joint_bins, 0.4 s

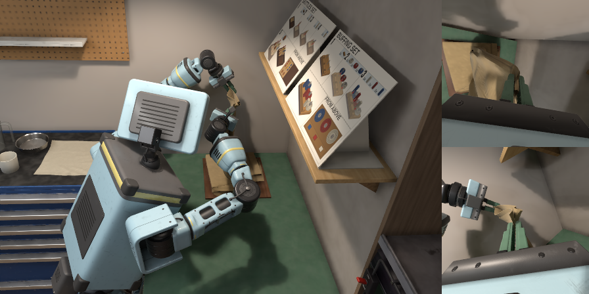R joints 124 -1 -71 90 -157 53 81, 570 212 421, 73 68 -3, 64 -71 -29, 5. L joints 146 44 -75 66 88 -91 87, 652 354 433, 59 -15 -79, 70 -38 60, 8. Torso joints 376. Base. Camera -190 -1099 1241, 40 73 -56, 89 -45 4

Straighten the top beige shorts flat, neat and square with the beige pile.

117 123 132 138 128 141 142 0 125 138 126 144 129 114 131 10 128 128 128 128
